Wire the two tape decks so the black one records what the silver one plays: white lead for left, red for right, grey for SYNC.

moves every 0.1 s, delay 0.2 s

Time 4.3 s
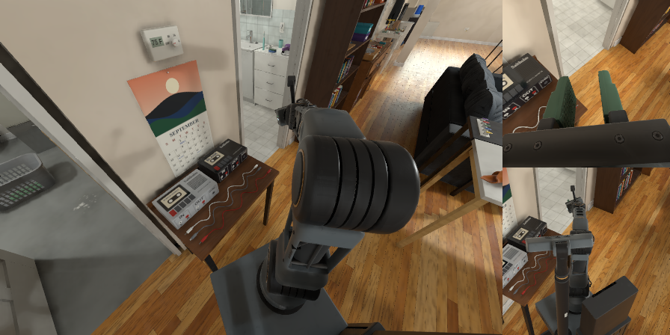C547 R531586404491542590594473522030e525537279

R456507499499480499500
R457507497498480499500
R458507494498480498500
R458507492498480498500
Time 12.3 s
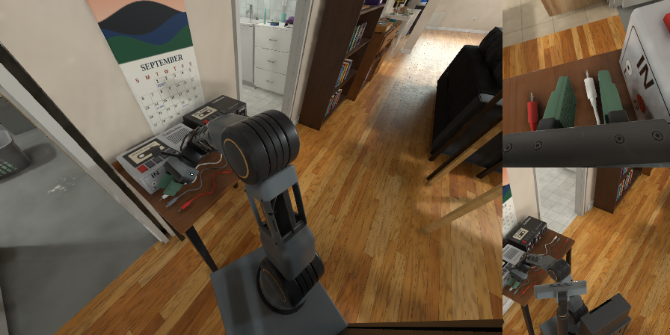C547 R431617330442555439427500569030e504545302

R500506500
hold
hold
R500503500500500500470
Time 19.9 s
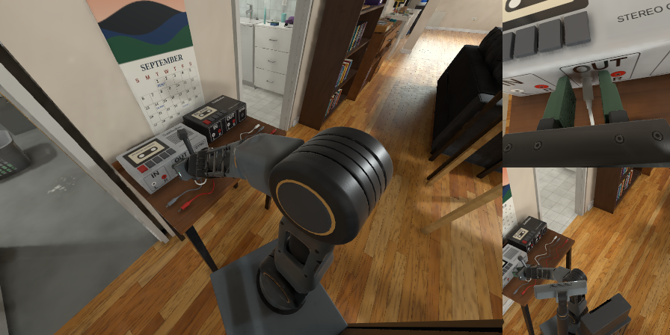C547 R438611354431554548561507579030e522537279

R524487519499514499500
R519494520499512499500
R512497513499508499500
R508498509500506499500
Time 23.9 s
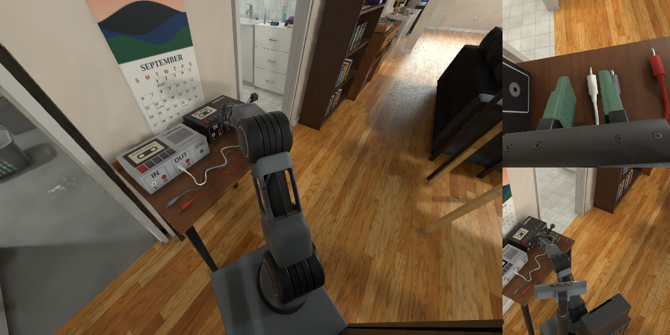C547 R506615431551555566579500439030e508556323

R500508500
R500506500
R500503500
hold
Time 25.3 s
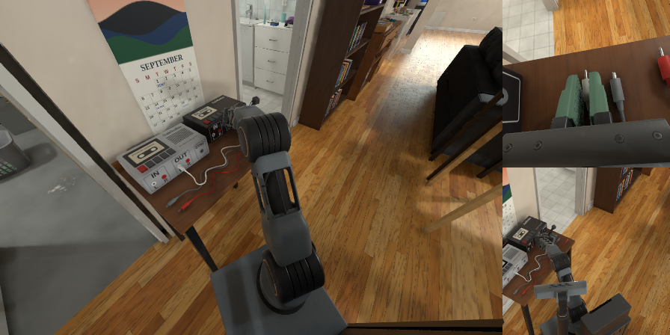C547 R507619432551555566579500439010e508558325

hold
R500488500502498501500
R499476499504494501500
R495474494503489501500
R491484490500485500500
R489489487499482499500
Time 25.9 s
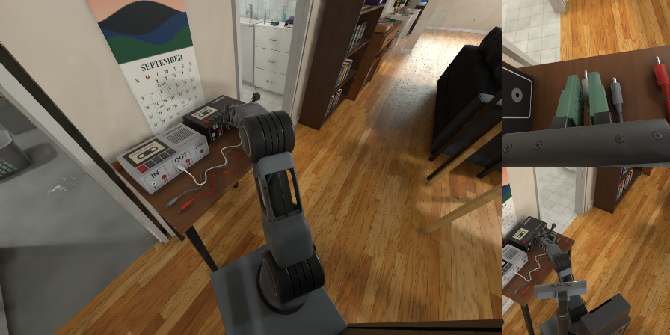C547 R507613432547553571583503444010e509555323

R488491485499482499500
R488492484499482499500
R487494484499482499500
R487495483500482499500
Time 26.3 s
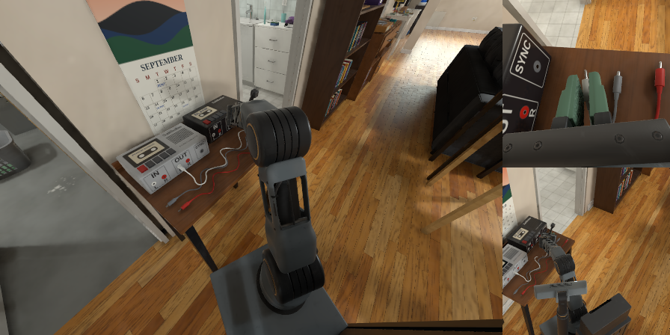C547 R502608426528553580594501466010e512548313

R487496483500482499500
R487496483500481499500
R486497482499481499500
R485497482500482500500
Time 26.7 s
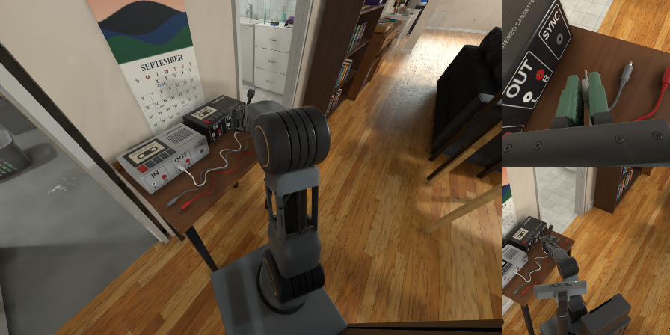C547 R496606419507553584600499493010e516543304

R486498482500482500500
R486499482500482499500
R485499482500482499500
R484500482500482500500
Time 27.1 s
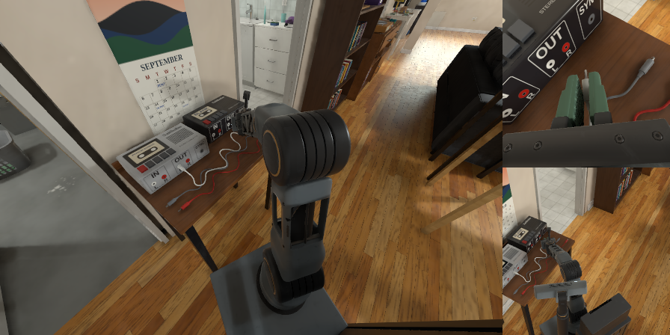C547 R491605412487553584599499517010e519541297

R485501482501482500500
R485501482501482500500
R484501483500482500500
R484502484500481500500
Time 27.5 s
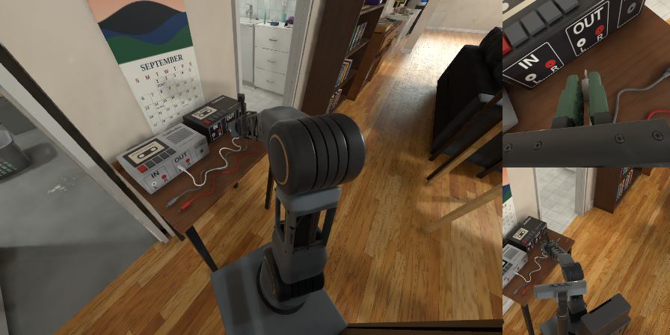C547 R484604403463553576589497545010e521539292

R483503485500481500500
R483505487500482500500
R482507490499483501500
R484512498498486501500
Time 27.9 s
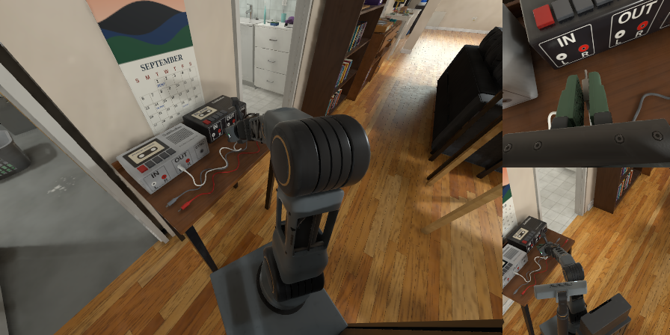C547 R477605396444553563574497567010e521539291

R486516505497490500500
R490513507498494500500
R493505505500497500500
R496500503
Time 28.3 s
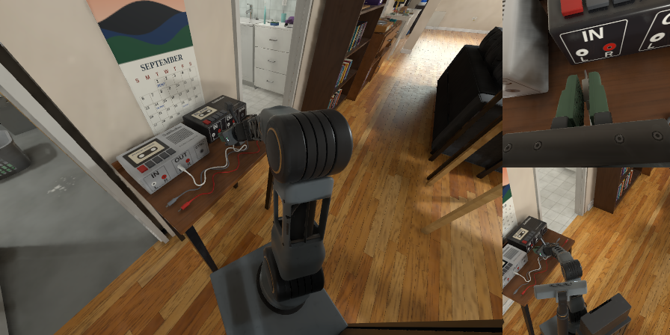C547 R470611396433555550560500580010e520541298

hold
R500500500
hold
R499500500
R495500503500499500500
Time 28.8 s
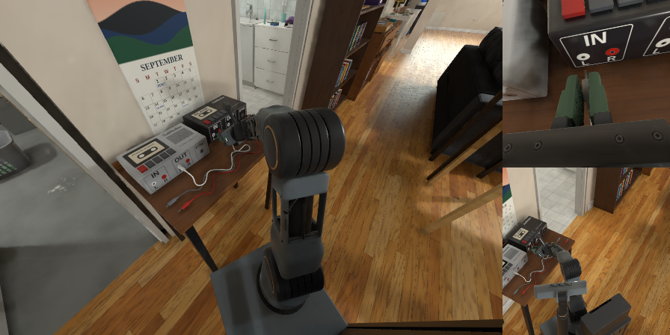C547 R469611397432554550559500581010e519542300

R490500506
R489500507
R491500506
R495499504
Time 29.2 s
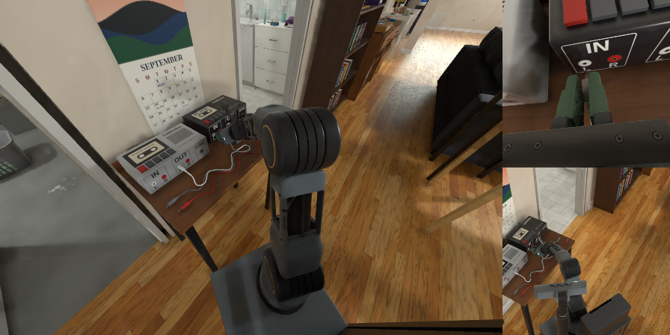C547 R466612399432554549558500581010e519542302

hold
hold
R496499503
R493499505
R491500506
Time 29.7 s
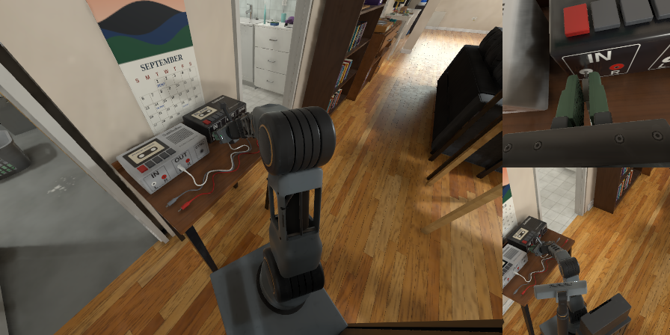C547 R464612400432555549558500581010e518543303

R491500506500500501500
R492500506
hold
hold
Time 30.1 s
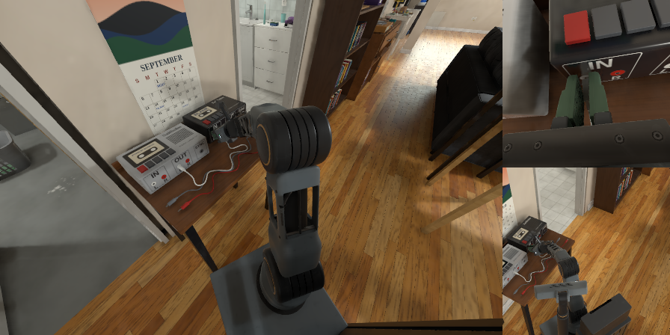C547 R462611402432555549558500581010e516544305

R499500501
R501500499
R502500499
hold
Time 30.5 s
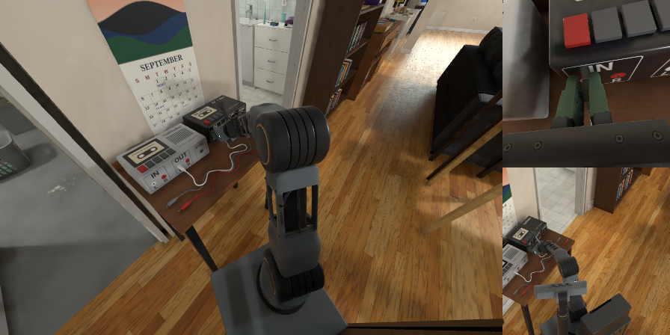C547 R462611402432555548558500581010e516544305

hold
R501499499500500499519
hold
R501499499500500500500
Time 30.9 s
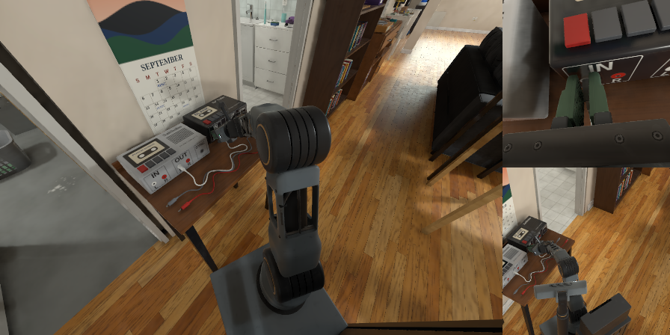C547 R462612402432554549558500581010e517544305

hold
R501500499
hold
hold
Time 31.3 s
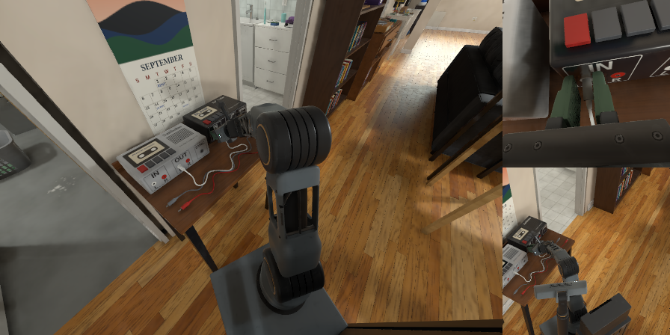C547 R462611402432554549558500581023e517544305

hold
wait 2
R506486496502501501500
R511474492504503501500
R515476494503509501500
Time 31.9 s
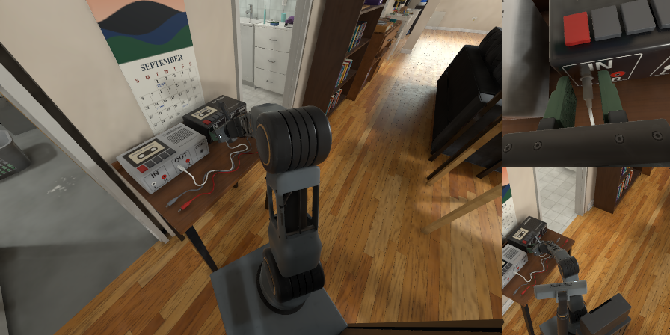C547 R462611401432554549558500581029e517544305

R516488501501515500500
R517493504500518500500
R517496504499518500500
R518497505499518500500
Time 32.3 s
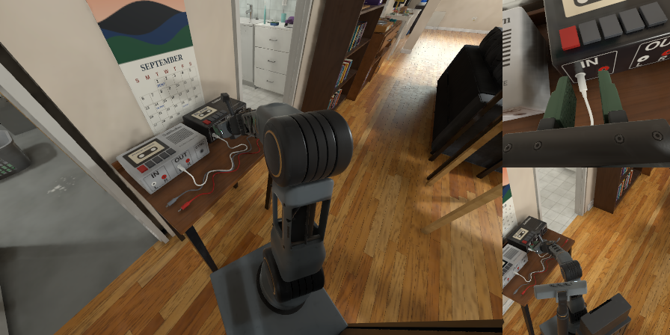C547 R469603400440552561570498571029e519540296

R518499506499518500500
R518499506499519501500
R518501507499519501500
R518502507499518500500
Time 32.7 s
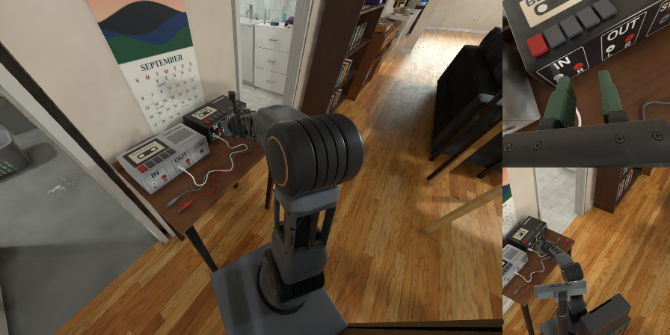C547 R476601402458552574587499550029e520539292

R518502507499518500500
R518503507499518500500
R518503507498518500500
R517504507498519501500
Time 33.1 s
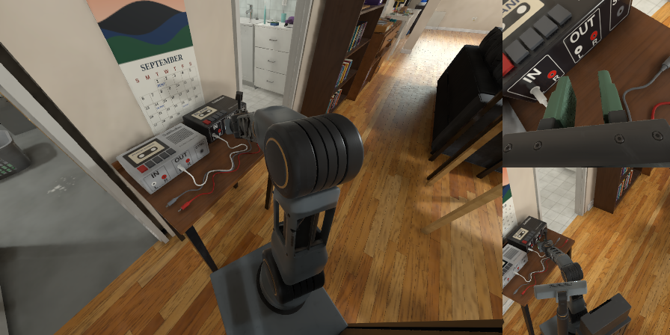C547 R484602405479553582597500525029e520539291

R516504507499519501500
R516504507500518500500
R517505507499518500500
R516505507499518500500
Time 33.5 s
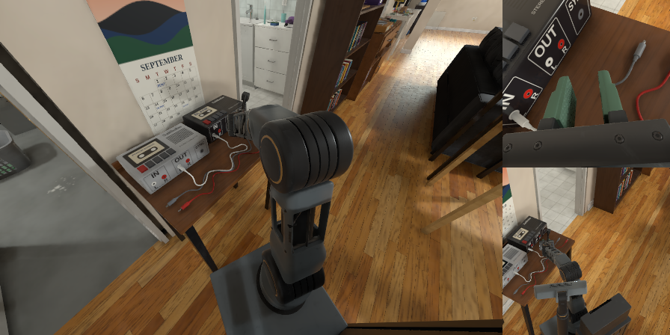C547 R491604408501554584600502497029e518540294

R516505507500518500500
R515506508500518499500
R515507508500519499500
R514507508500519499500
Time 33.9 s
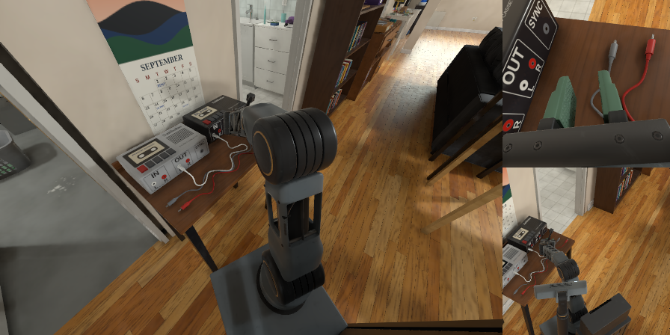C547 R498606411523555580596502471029e516542299

R513507507500518500500
R511509508500514500500
R509510509499510499500
R506508508499506499500
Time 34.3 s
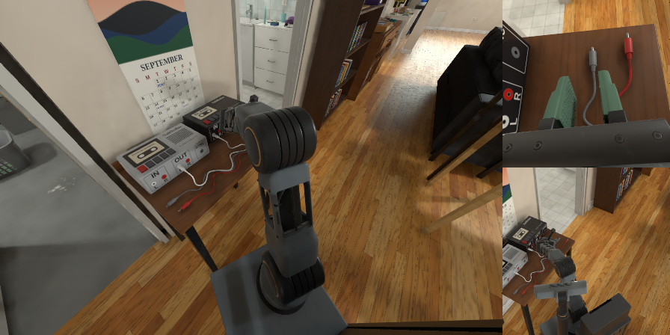C547 R504609415544555571585501447029e512545307

R504506505500503500500
hold
R501501501
hold
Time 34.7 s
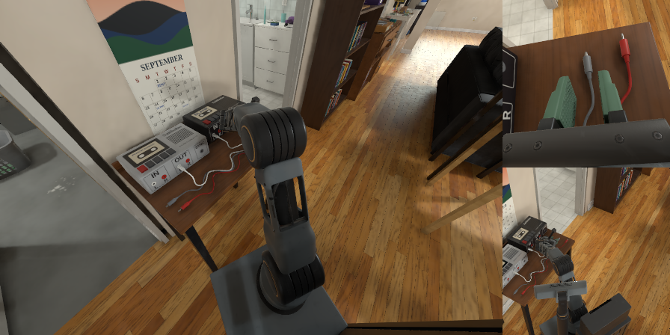C547 R507612417550555567580500440029e510548312

hold
R509502511500498499500
R517504522500497499500
R517508522
R511510515500499500500
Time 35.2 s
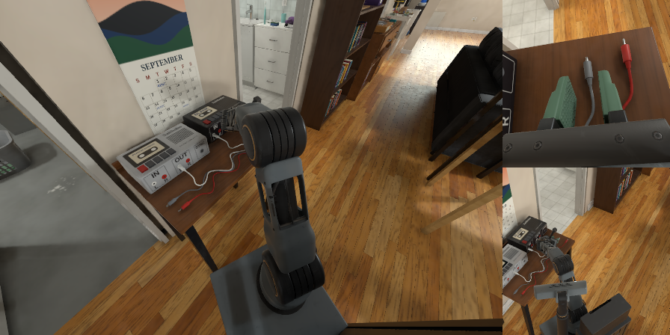C547 R509613421549554568581499442029e511549313

R505511508
R502510503
R500507500
R500506500
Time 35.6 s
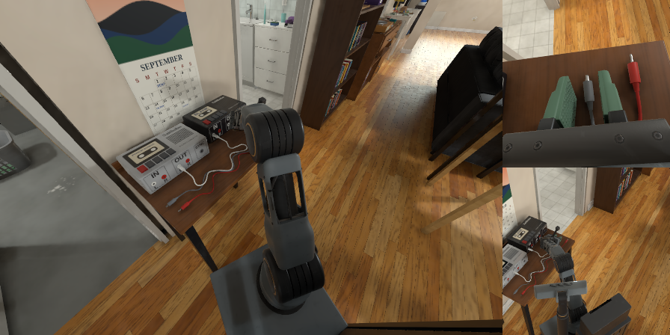C547 R513617426548554568582499443029e512552319

hold
hold
R500502500500500500471
hold
hold
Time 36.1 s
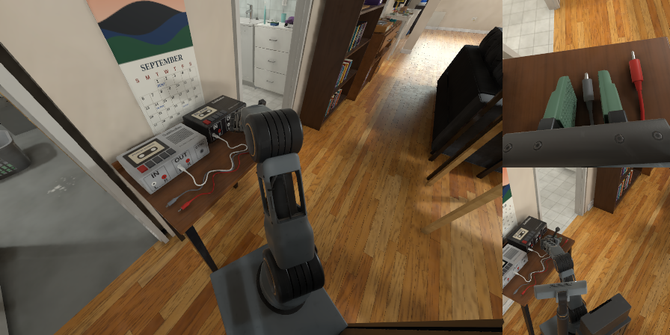C547 R513619426548554569582500443029e511553320

hold
hold
hold
hold
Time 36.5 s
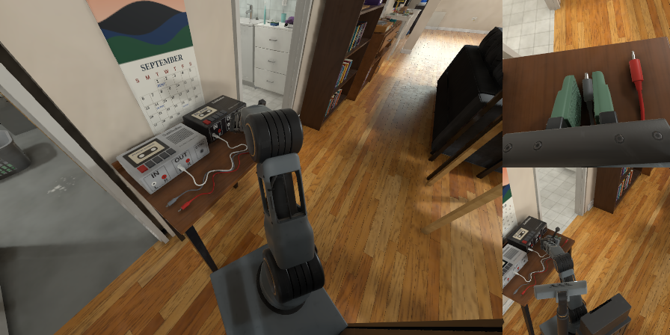C547 R513619426548554569582500443013e512553320

hold
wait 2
R500488500502498501500
R500476500503494502500
R499476501503488502500
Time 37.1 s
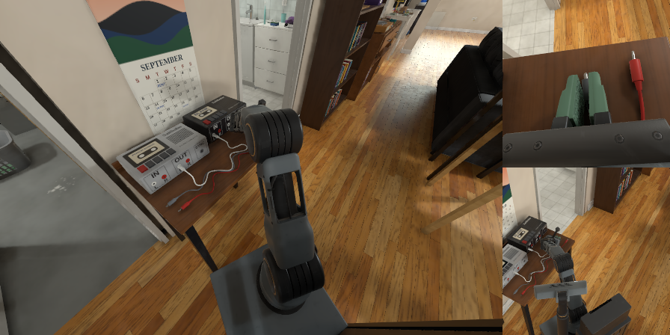C547 R513619426548554569582500443010e512553320

R498487503502484502500
R497493504501481501500
R497493504501480501500
R496494505501481501500
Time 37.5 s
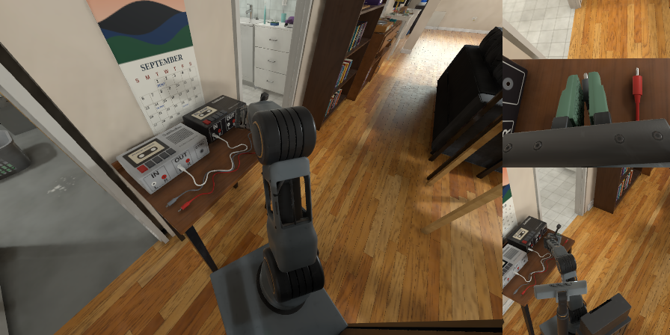C547 R513611427533552579591504459010e515548314

R496495505501481501500
R495494506501481501500
R496495505500481500500
R496497504500484500500
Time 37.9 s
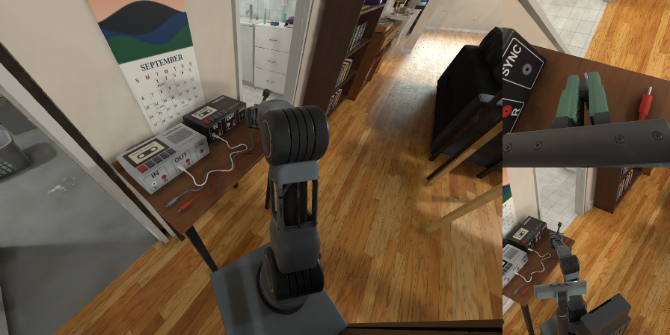C547 R511608429508552585599506487010e519546311

R498497503501491500500
hold
R500499501500499500500
hold
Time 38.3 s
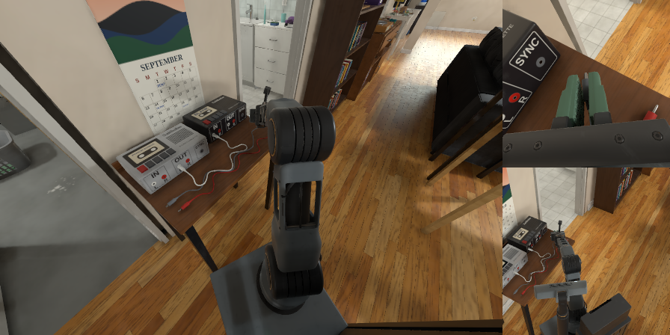C547 R510607431492551586600505506010e521546311

hold
R497499503501493500500
R495498505501485500500
R495498505501482500500
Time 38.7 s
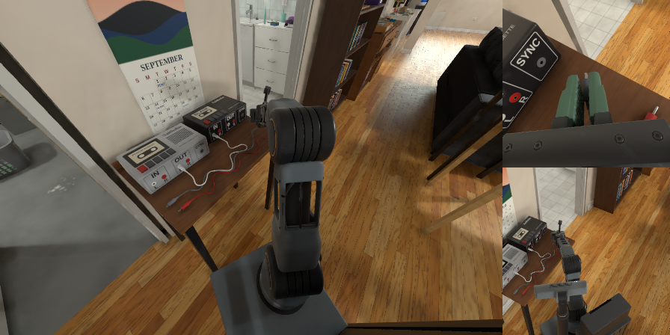C547 R509607431491551586600506507010e522546311

R495498505501481500500
R494498505502481499500
R494499505501481499500
R494498505501481499500
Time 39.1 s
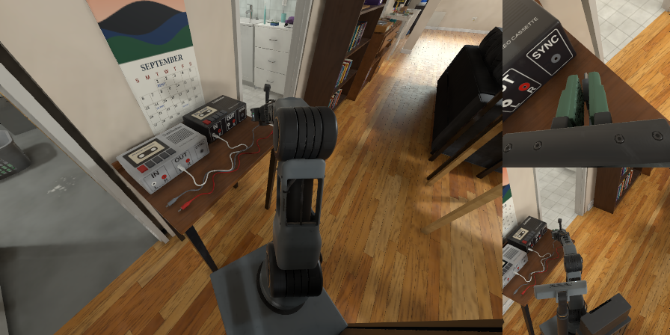C547 R507606433469550581594505533010e524547314

R495499505500482498500
R494500505500482498500
R494500504500481498500
R494502504499481497500
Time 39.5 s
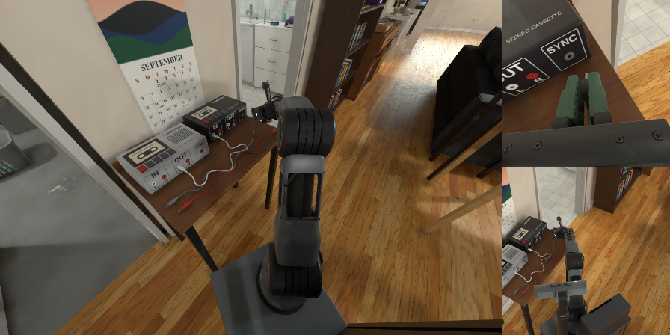C547 R505606435449550570582502557010e527551319

R494503504499483497500
R492510506499487498500
R489516507499492499500
R489513507499495499500
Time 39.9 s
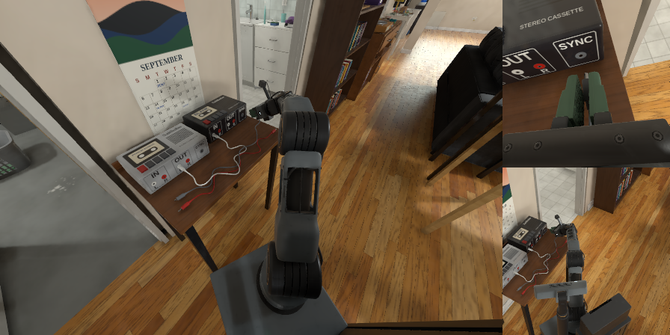C547 R502607437435553554564500577010e529557327

R492505505
R496500502501499500500
hold
R500500500
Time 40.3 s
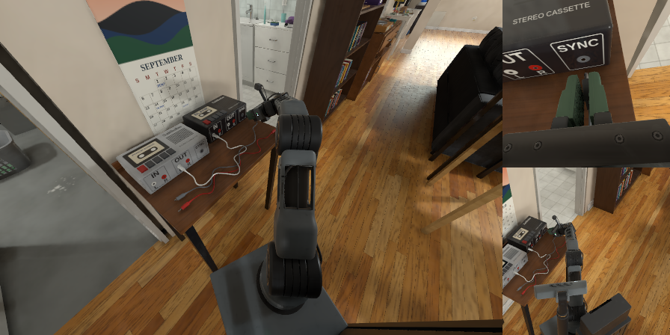C547 R498611439432555549559500581010e528562332

hold
R500500501
R496500503
R491501506
R489501507
R491500507
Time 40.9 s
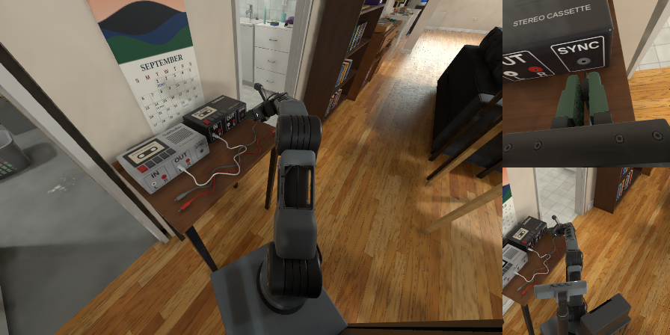C547 R497611440432554549559500581010e528563333

R495500504
hold
R499500501
hold
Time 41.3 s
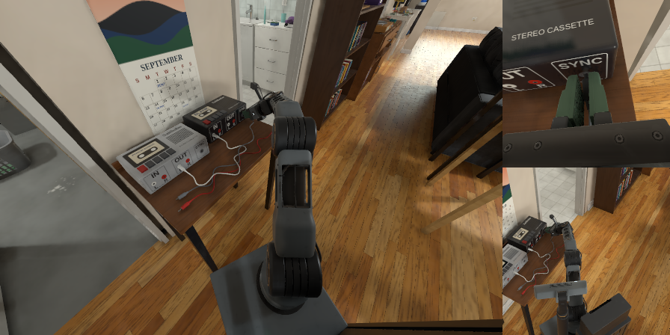C547 R494612442432554549559500581010e526565335

hold
R497500502
R494500504
R492500506500500500500
R492499506
hold
